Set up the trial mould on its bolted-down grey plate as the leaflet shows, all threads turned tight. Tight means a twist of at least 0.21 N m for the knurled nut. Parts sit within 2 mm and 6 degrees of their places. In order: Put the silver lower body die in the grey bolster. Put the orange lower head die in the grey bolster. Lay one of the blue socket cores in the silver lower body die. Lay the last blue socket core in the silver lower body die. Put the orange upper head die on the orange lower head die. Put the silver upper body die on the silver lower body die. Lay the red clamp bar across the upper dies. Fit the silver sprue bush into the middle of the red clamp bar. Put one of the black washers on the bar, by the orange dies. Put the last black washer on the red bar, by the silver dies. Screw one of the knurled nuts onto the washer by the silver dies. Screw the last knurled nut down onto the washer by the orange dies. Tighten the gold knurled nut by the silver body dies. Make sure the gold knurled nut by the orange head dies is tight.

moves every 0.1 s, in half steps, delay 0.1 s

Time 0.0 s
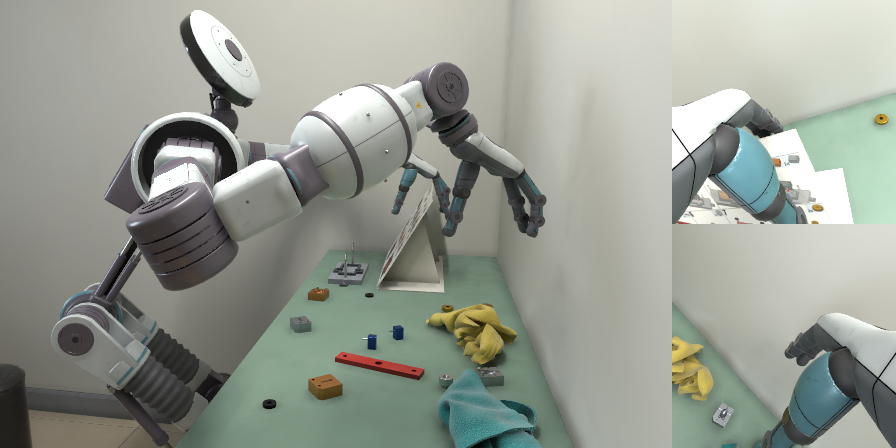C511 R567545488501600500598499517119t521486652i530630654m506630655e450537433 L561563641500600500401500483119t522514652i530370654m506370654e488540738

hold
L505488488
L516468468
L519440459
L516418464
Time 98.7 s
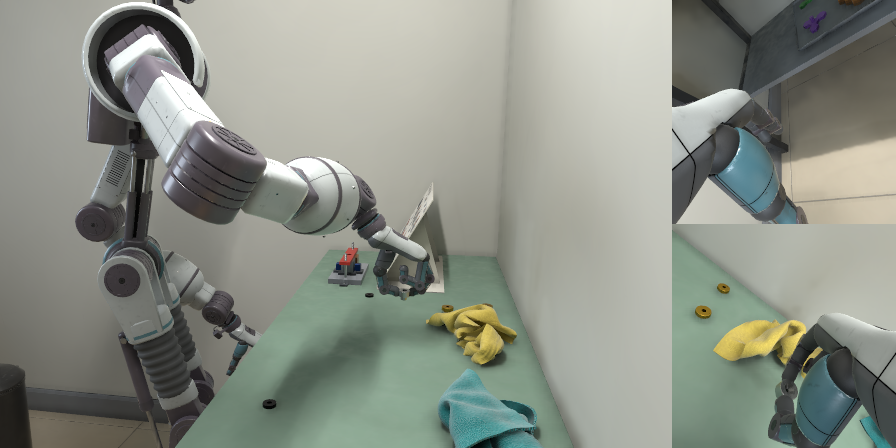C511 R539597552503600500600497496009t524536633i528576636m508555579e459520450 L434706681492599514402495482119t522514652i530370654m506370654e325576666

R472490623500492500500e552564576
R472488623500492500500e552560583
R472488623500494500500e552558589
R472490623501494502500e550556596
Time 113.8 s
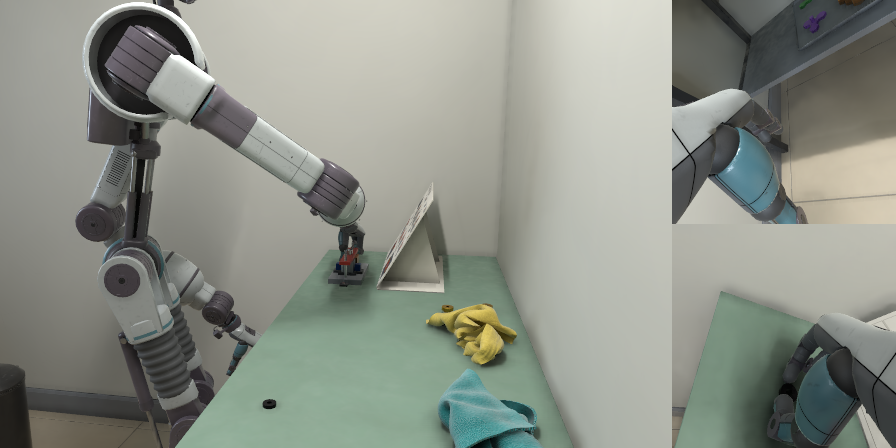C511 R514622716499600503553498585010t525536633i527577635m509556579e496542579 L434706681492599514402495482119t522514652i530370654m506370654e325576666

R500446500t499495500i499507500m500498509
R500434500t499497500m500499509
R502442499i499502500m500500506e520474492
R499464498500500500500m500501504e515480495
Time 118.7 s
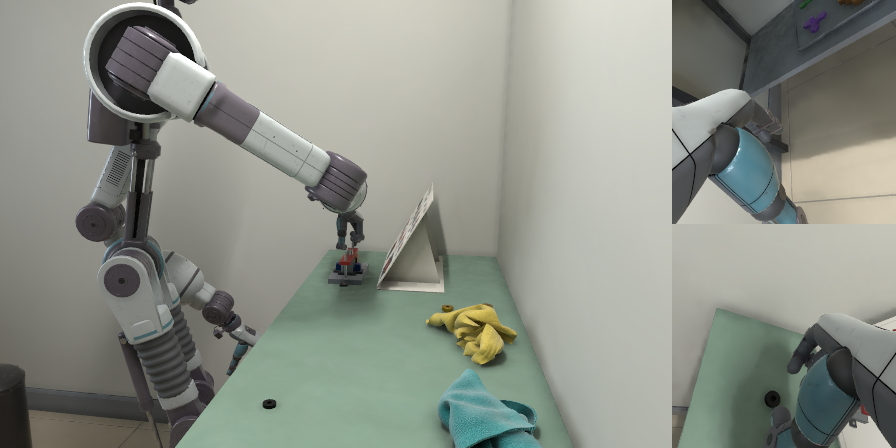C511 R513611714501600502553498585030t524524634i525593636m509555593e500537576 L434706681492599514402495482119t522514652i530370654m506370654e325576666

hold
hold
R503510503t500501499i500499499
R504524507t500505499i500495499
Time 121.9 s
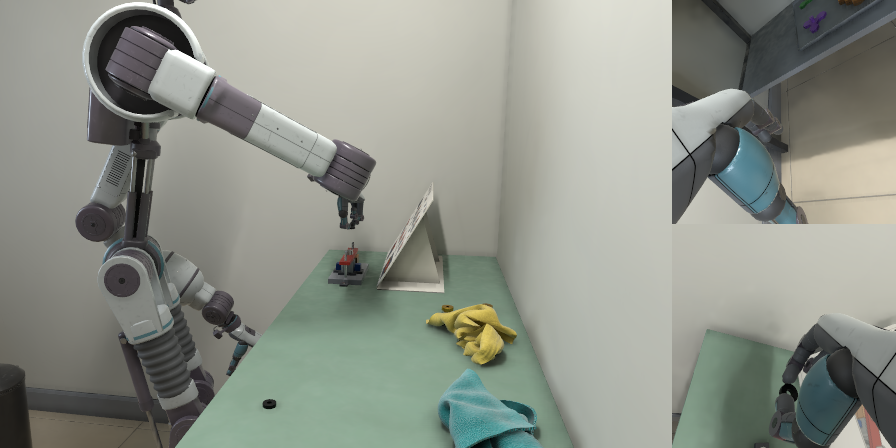C511 R514591710502600503553496584007t524538633i527575635m509555579e507529571 L434706681492599514402495482119t522514652i530370654m506370654e325576666

R503530413499500502500e503514420
R500546452e495520456
R500540487
R498526501
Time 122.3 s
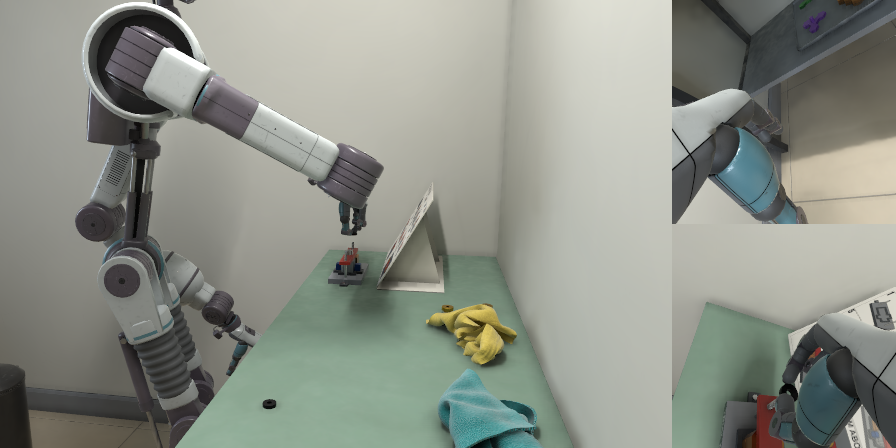C511 R515595692502600503554497584007t524538633i527575635m509555579e508531553 L434706681492599514402495482119t522514652i530370654m506370654e325576666

R500510500498500501500
hold
hold
R500504500501500502500
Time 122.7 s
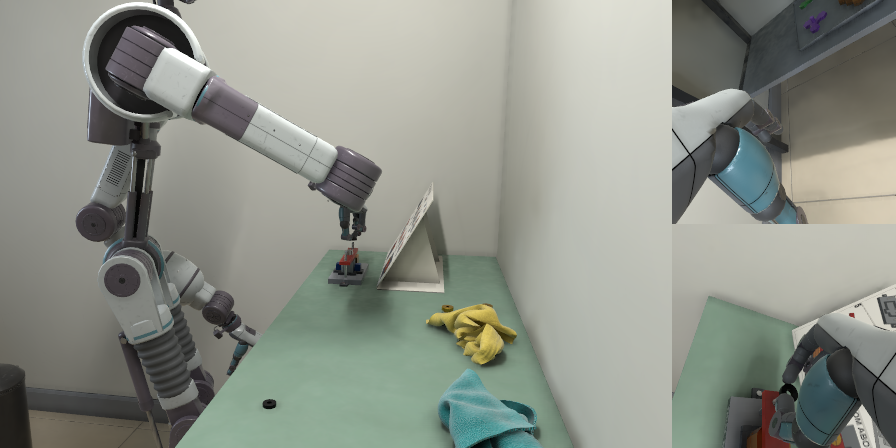C511 R515598692501600502554498584007t524538633i527575635m509555579e507532554 L434706681492599514402495482119t522514652i530370654m506370654e325576666

R500508500501500504500
R500510500
R500508500
R499508498
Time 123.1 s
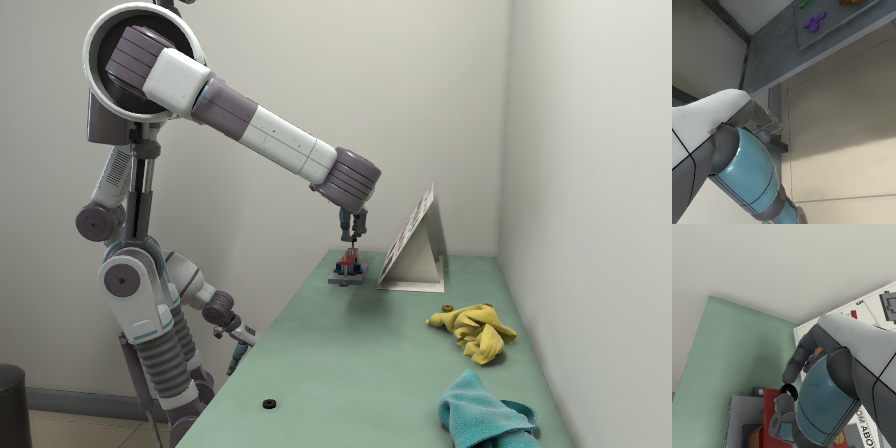C511 R515599692499600502554498584007t524538633i527575635m509555579e507533553 L434706681492599514402495482119t522514652i530370654m506370654e325576666

R499508498
hold
hold
hold
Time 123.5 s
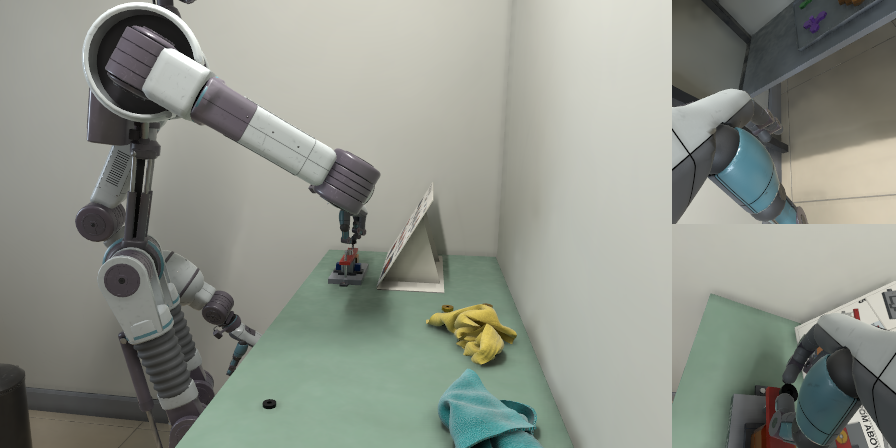C511 R515601692499600502554498584007t524538633i527575635m509555579e507534553 L434706681492599514402495482119t522514652i530370654m506370654e325576666

hold
R502504499502500501500
R502510499
R502514499
R502516499
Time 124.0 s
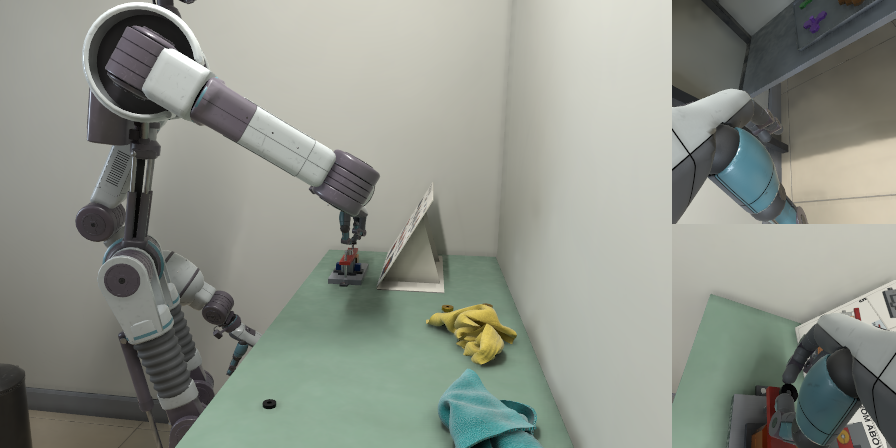C511 R515602692499600503554498584007t524538633i527575635m509555579e506535553 L434706681492599514402495482119t522514652i530370654m506370654e325576666

R502518499
R500518500
hold
hold
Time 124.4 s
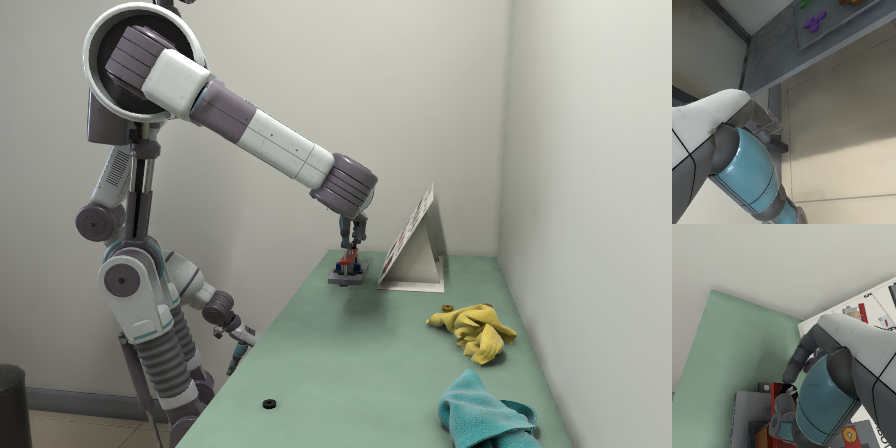C511 R515605692499600503554498584007t524538633i527575635m509555579e505537553 L434706681492599514402495482119t522514652i530370654m506370654e325576666

R502502499
hold
Rt501509496i501491496
Rt500503499i500497499
Rt500499500i500501500
hold
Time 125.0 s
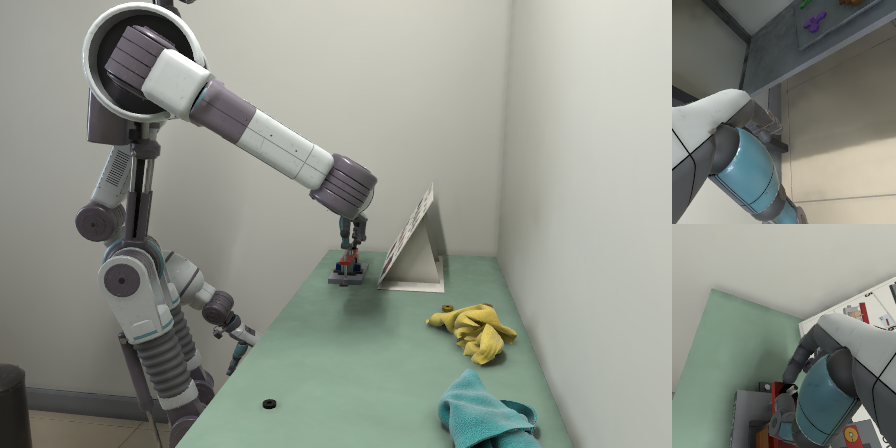C511 R515605692499600503554498584007t525538633i527575635m509555579e505537553 L434706681492599514402495482119t522514652i530370654m506370654e325576666

R500500500t500499500
R500492500t500498500i500502500
R500482500t500496500i500504500e508486500
R500466500t500493500i499508500m500499504
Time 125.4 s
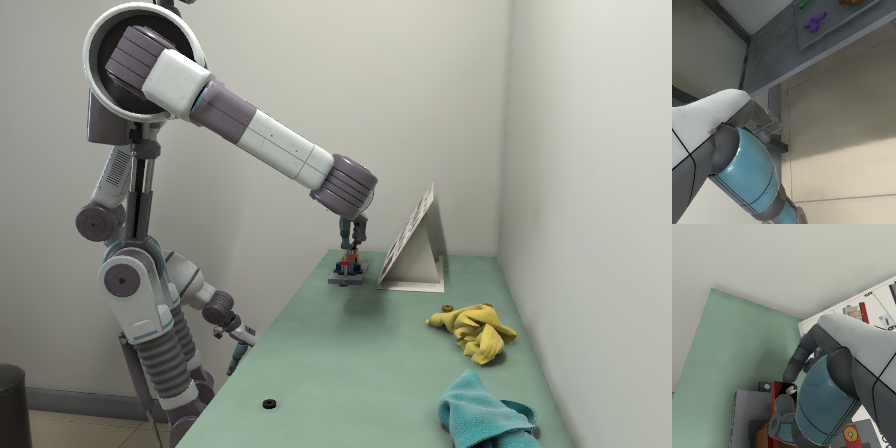C511 R515605692499600503554498584009t525537633i527576635m509555579e505537553 L434706681492599514402495482119t522514652i530370654m506370654e325576666

R500456500t500496500m500500507
R500464500i499504500m500500507
R498476501m500500508
R500488500m500500506
